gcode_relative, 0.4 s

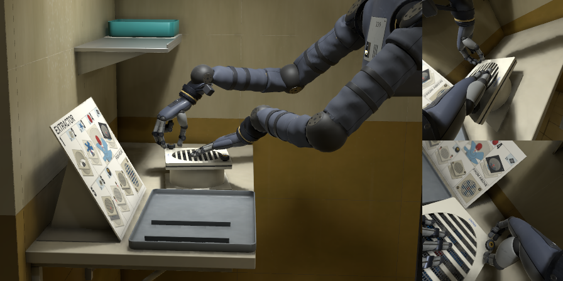R 633 -283 104, 0 -1 -100, 96 27 -1, 34, tips 15 22 124, 24 71 126, 7 71 125, -10 40 66, -21 39 60. L 481 -162 51, 8 -19 -98, -77 61 -19, 30, tips 55 -104 75, 27 -144 97, 4 -154 102, -18 -145 97, -40 -122 85. Camera 710 1782 563, -9 -97 -21, -100 9 1

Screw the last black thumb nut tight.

T1 G91 G1 X-0.4 Y-1.4 Z0.1 A0.3 B-0.1 C37.9 S34.1
T2 G91 G1 X0.0 Y0.0 Z0.0 A0.0 B0.0 C0.0 S28.0
T2 M100 (middle) -0.2 -0.3 -1.9
